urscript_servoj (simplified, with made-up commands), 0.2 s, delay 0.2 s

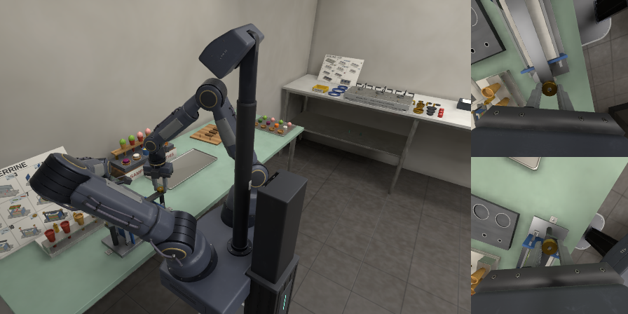R joints -51 40 -31 106 2 48 86, 408 -38 139, 0 0 -100, -88 -47 0, 31. L joints 34 30 49 114 -50 61 -73, 407 208 141, 1 0 -100, -91 42 -1, 29. Torso joints 579. Base. Camera -411 613 888, 48 -72 -50, -82 -57 3
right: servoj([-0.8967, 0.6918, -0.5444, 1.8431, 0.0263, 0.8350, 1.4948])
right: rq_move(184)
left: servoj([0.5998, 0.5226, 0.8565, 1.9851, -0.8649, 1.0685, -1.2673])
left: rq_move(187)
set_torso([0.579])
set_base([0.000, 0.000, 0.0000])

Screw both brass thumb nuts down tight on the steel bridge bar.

right: servoj([-0.9189, 0.7022, -0.5771, 1.8397, 0.0635, 0.8324, 1.6035])
right: rq_move(255)
left: servoj([0.6006, 0.5217, 0.8611, 1.9870, -0.8548, 1.0686, -1.2678])
left: rq_move(255)
set_base([0.000, 0.000, 0.0003])
